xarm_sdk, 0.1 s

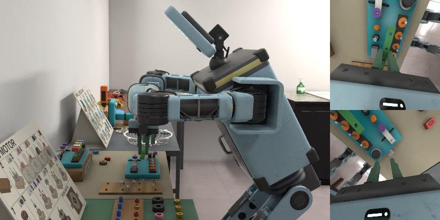R 387 -119 894, 8 10 -99, 84 -55 1, 30. L 413 38 891, 1 0 -100, -100 9 -1, 15. Base. Camera 446 1525 1297, -8 -98 -16, -100 7 2
right.set_servo_cartesian([386.9, -118.6, 894.1, 179.4, -7.1, 56.8])
right.set_gripper_position(232)
left.set_servo_cartesian([412.6, 38.4, 890.9, -179.3, 0.3, -95.2])
left.set_gripper_position(116)
base.move(0.0, 0.0, 0.0)

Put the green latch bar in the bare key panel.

right.set_servo_cartesian([369.1, -176.1, 884.5, 179.2, -2.7, 74.4])
left.set_servo_cartesian([384.3, 20.0, 888.1, -179.8, -0.1, -92.2])
left.set_gripper_position(0)
base.move(0.0, 0.1, 0.0)
